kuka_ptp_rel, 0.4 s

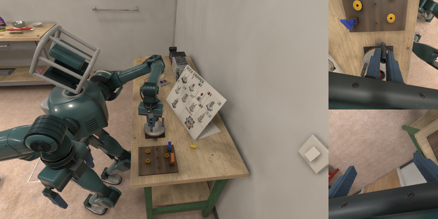R joints 6 131 22 100 -43 105 -157, 317 -361 333, 0 0 -100, 0 100 0, 110. L joints 114 26 -90 105 -67 94 -2, 385 55 181, 0 0 -100, -99 -14 0, 12. Torso joints 246. Base. Camera 606 -522 820, -20 73 -66, 96 29 3

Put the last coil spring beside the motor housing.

R: PTP_REL {A1 -0.05, A2 -0.02, A3 -0.02, A4 -0.04, A5 -0.03, A6 -0.01, A7 -0.05}
L: PTP_REL {A1 2.94, A2 9.89, A3 3.42, A4 8.10, A5 4.73, A6 4.29, A7 -0.15}
L: GRIP(7.1)
